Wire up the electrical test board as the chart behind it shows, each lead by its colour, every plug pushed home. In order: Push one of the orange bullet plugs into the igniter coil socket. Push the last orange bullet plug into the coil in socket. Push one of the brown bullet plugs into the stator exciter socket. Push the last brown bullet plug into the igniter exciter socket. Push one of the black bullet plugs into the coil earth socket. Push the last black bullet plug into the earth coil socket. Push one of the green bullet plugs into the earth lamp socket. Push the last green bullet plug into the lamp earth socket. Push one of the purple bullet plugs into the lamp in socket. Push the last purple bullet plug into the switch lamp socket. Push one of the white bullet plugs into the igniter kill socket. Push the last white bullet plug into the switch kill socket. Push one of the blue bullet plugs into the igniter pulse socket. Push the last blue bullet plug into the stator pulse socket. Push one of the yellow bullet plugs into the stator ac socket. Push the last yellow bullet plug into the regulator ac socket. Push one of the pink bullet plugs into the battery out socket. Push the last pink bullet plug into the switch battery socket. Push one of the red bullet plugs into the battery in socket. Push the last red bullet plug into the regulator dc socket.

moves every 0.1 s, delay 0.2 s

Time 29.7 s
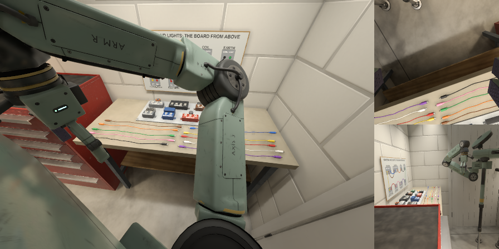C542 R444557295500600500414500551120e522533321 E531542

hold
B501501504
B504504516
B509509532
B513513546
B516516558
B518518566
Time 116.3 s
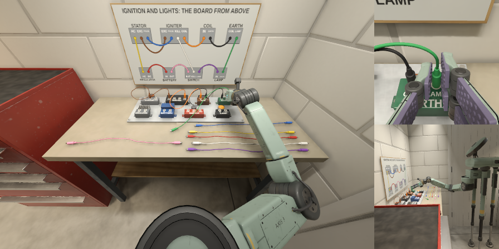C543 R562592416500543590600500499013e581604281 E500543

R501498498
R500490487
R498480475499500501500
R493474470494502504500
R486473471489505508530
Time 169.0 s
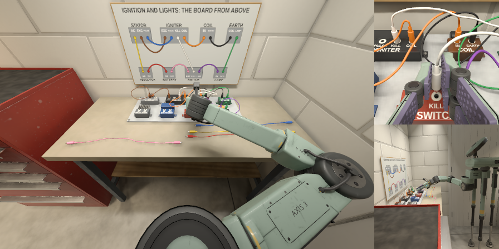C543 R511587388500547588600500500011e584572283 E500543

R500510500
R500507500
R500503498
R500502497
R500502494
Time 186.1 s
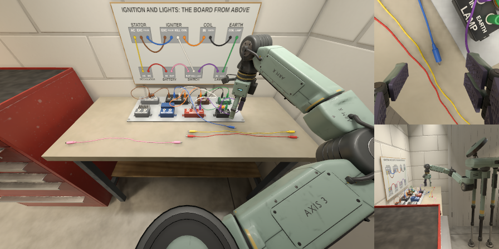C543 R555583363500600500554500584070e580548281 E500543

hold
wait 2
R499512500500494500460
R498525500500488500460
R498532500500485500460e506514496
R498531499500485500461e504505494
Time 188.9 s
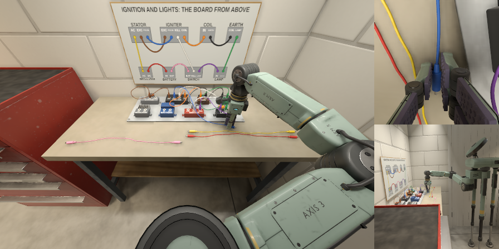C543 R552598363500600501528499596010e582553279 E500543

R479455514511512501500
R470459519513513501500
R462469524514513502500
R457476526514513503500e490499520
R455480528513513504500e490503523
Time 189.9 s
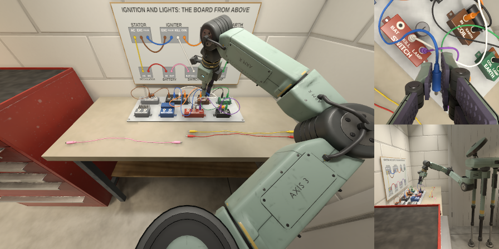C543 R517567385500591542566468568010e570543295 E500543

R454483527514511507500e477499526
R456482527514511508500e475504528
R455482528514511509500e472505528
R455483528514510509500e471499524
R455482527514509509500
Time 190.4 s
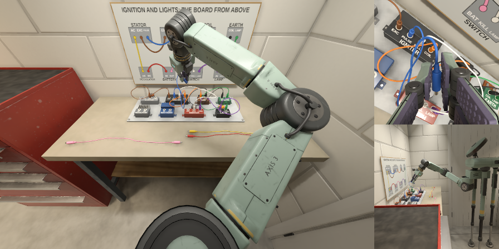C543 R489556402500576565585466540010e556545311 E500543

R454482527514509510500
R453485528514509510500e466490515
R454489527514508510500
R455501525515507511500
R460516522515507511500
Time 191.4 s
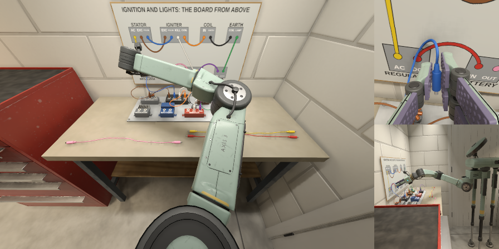C543 R452563422501537593600492502010e534555328 E500543

R501539493
R500530494
R500522495500500500506
R500512497
hold
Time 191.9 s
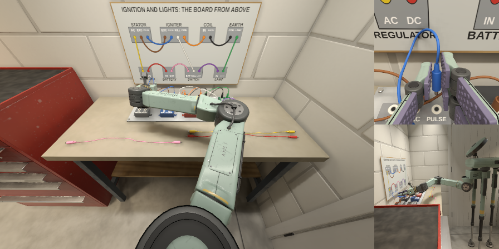C543 R452584418500529596600500500011e537567329 E500543

hold
hold
hold
hold
R500504500
R500507500
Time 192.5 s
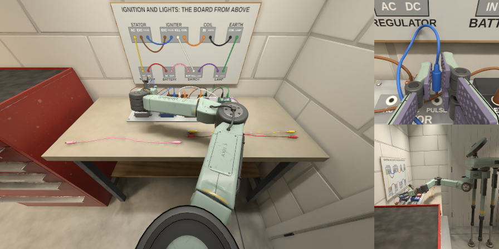C543 R452587418500529596600500500011e537568329 E500543

hold
R500502500
hold
hold
R500502500
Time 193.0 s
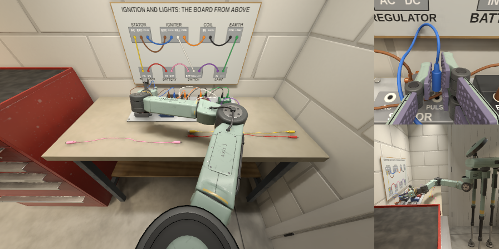C543 R452588418500529596600500500011e537569330 E500543

R500503500
R500504500
R500505500
R500503499497500500500e499496500
R500502498494500500500
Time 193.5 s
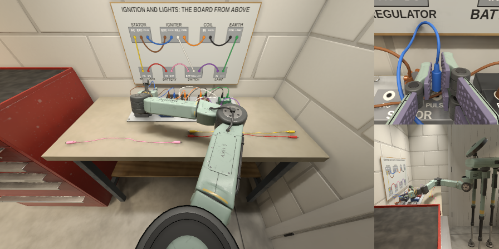C543 R452590418500529596600500500011e537570330 E500543

R499500495490500500500
R499500494488500500500
R499501496491500500500
R499501498
hold
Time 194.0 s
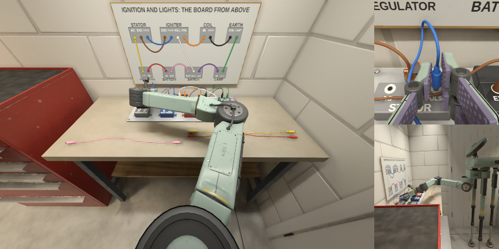C543 R452590417501543590600500499011e536566330 E500543

hold
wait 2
R499502499499500500490
R499504499
R499507499
R499510499
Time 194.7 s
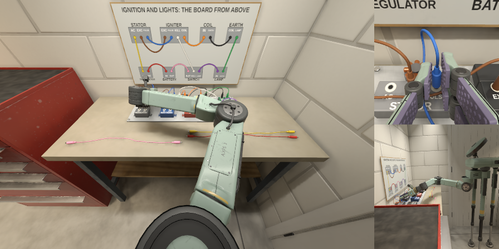C543 R452590417501543590600499499011e536566330 E500543

R499513499
R499515500
R499512500
hold
hold
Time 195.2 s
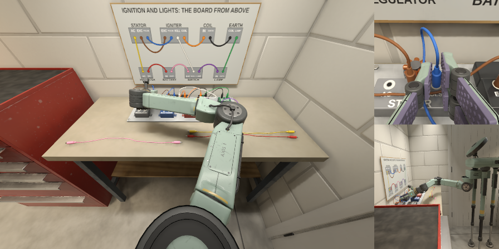C543 R452592417501542591600499499010e536568330 E500543

R500506500
R500501500497499501510
R500500500
R500498500499500500500
hold
R500498498
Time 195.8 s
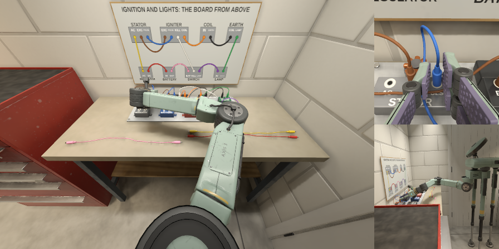C543 R452592416500544590600500500021e537567329 E500543

R501490488
R502481476499501502500
R504478472495503506500e508487494
R507479475492506510529
R510480479490508512500
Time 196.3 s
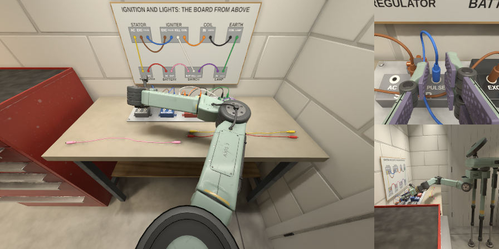C543 R453586409500545589600502499021e539564328 E500543

R514482482489508513500
R517484483488509513500
R519487483488510513500
R521491483489510512500
R523494482489510511500
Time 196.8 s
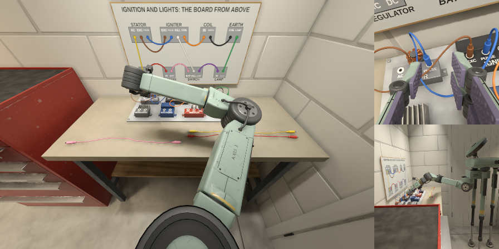C543 R460576398500562579596523482045e544562325 E500543

R522496481489511511500
R522497481489512511500
R523499481489512510500e515490488
R523500481489512509500e519478482
R523500481489512508500e517479482
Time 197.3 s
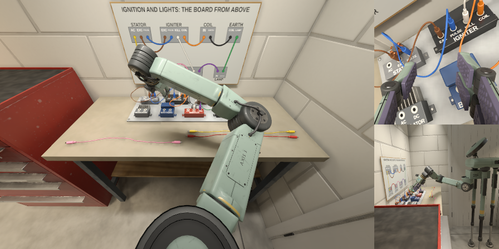C543 R473573387500578563582537455050e551562321 E500543

R523501481488513509500e516482482
R523501481488513508500e515484482
R522500481489513507500e513491485
R522501480489514507500e513493485
R522501481489514506500e513488482
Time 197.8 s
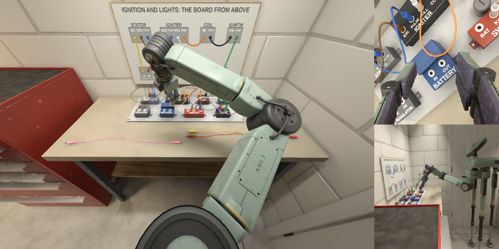C543 R484574378500588548564536433050e560553311 E500543

R523502481489514506500e512489483
R523504481489514505500
R521506481489514504500e510497487
R521508482489515504500e510490482
R521511482489515503500e510491482
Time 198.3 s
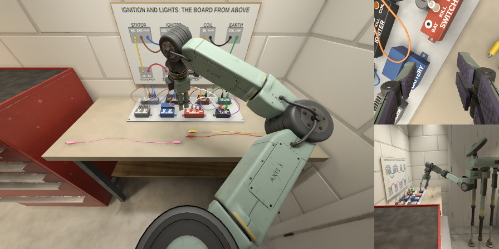C543 R496575367500596529540527412050e567550302 E500543

R520514483489514503500
R518518484488515502500
R516520486489515501500
R515522487491513501500
R513521488492510501500e507501490
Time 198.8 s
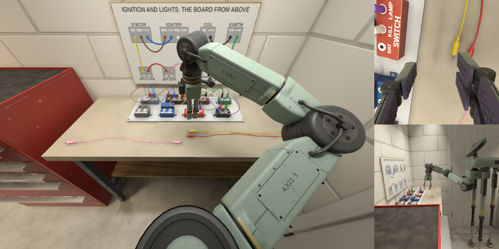C543 R507583357500600507510507401050e572549296 E500543

R508513493e503497493
hold
R500500500500500500500
hold
R500502501500500500472
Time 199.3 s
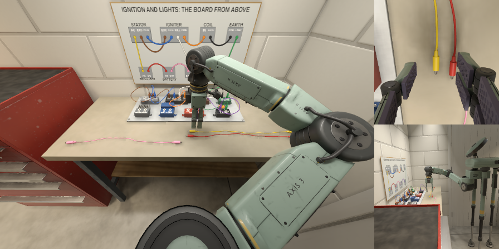C543 R511589354500600500500500400050e574549292 E500543

R500513502
R499525502500501500500
R499529501
R500525501500501500500
R501519500
R500513500
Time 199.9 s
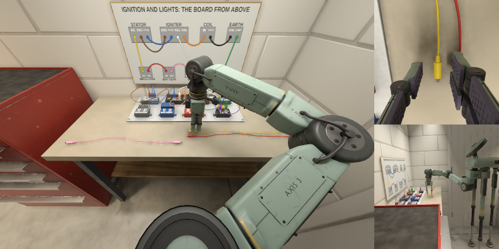C543 R511599355500600500499500400026e576554293 E500543

R500507500
hold
R500500500
R500500500500500500478
hold
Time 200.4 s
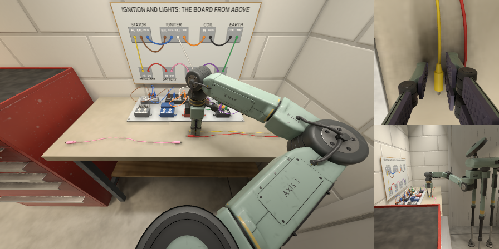C543 R511604355500600500499500400022e576556293 E500543

hold
hold
hold
hold
hold
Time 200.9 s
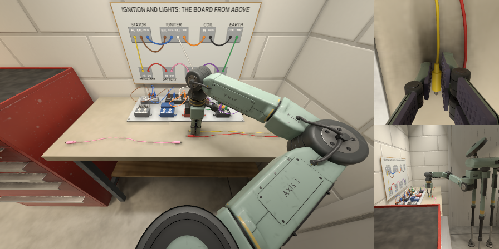C543 R511604355500600500499500400011e576556293 E500543

hold
R500486500
R499472500501499500500
R495460499504495499500e495484499
R487455499507491499500
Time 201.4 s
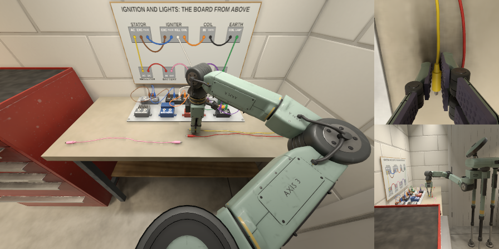C543 R511598355500600500500500400010e575553293 E500543

R473459498510488499500
R460470496511486499500
R450483495512485498500
R446493495512486497500e479488520
R445498494511486497500
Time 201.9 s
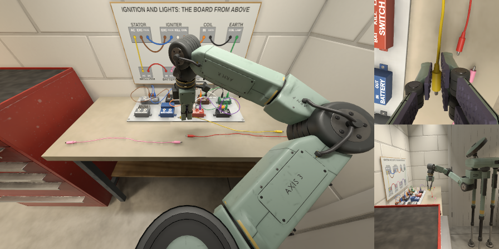C543 R495580353501598518522518404010e569543296 E500543

R444500494511486497500e472496529
R446500494511486496500e468500532
R446500495512486495500e464495529
R446499494512487495500e459496529
R446499494511487495500e455498529
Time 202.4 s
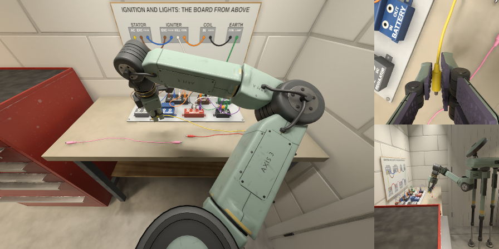C543 R465580350501592539548534419010e552539311 E500543

R444500494511487494500e449494525
R444499494512488493500e444498524
R447498494512488492500e444497519
R446499496512488492500e442499516
R447498503512489492500e444503512
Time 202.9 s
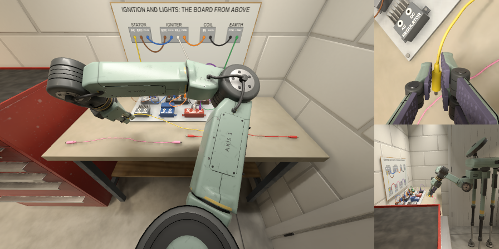C543 R435579346501582558569541441010e523537324 E500543

R452498512511489491500e451500505
R467496530511489490500e470498501
R487493545512490490500e493509505
R506493552512490490500e512512506
R517494554512490490500e523513505
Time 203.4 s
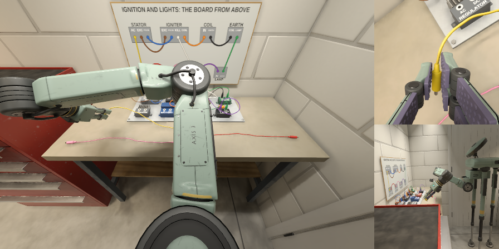C543 R414577358501567574586537465010e502539328 E500543

R522493554512491489500e526513504
R523494553512492488500e524516504
R523494553512493487500e523517504
R524494553512493487500e522508500
R524494553512494487500
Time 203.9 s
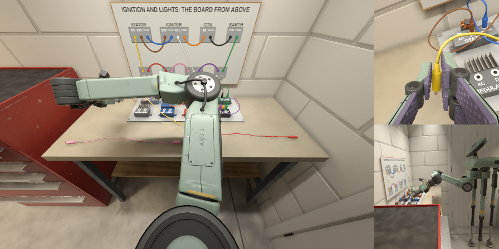C543 R423574385501550587596523486010e513546331 E500543

R524495553512494487500
R522503550511495488500
R521513547509496490506
R514523533505497494500
R510530521
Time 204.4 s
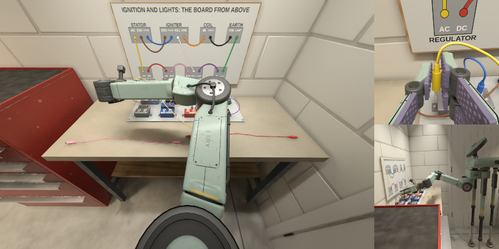C543 R434574412501531595600502499011e520549330 E500543

R506528511501500499500e501513504
R503522506e498509503
R501512503
R502505501
hold
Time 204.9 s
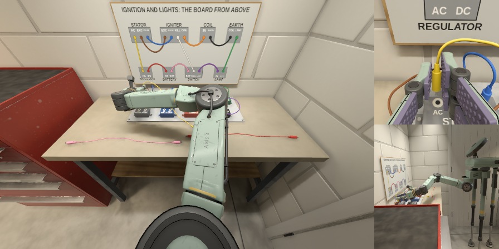C543 R436587418500529596600500500011e521555332 E500543

hold
R500500500
hold
R500503500
R501508499
R501511499
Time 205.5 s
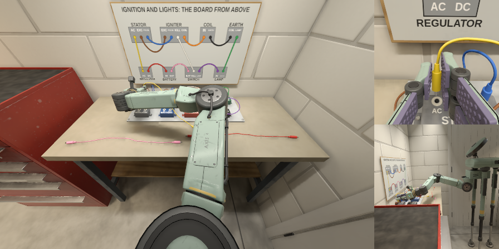C543 R436587418500529596600500500011e521555332 E500543

R501508500
R500505499498500500500
R500502498495500500500
R500501496491500500500
R500501494488500500500
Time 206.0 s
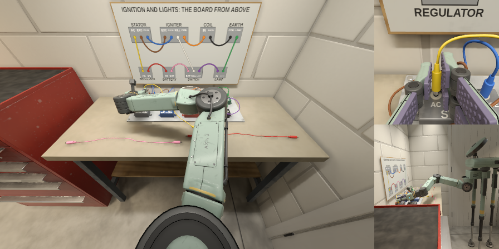C543 R436590418500531595600500500011e521556332 E500543

R500501495489500501490
R499503497
R499505498498500500500
R499509499
R500512499
